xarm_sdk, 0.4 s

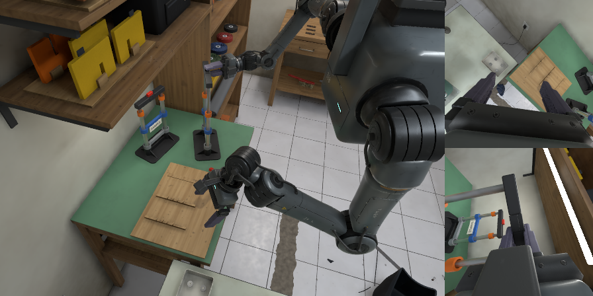R 458 -426 423, 86 52 1, -1 0 100, 24. L 407 202 372, 42 5 -90, 36 -93 11, 94. Base. Camera 370 645 1088, 0 -69 -73, -100 -5 5
right.set_servo_cartesian([457.7, -425.5, 423.1, 89.7, 0.2, 121.1])
right.set_gripper_position(215)
left.set_servo_cartesian([407.4, 201.7, 372.3, 172.8, -24.3, 24.4])
left.set_gripper_position(850)
base.move(0.0, 0.0, 0.0)

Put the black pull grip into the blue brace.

right.set_servo_cartesian([457.5, -425.5, 338.4, 89.8, 0.0, 121.0])
right.set_gripper_position(0)
left.set_servo_cartesian([407.6, 201.6, 372.2, 172.8, -24.3, 24.4])
base.move(0.0, 0.1, 0.0)
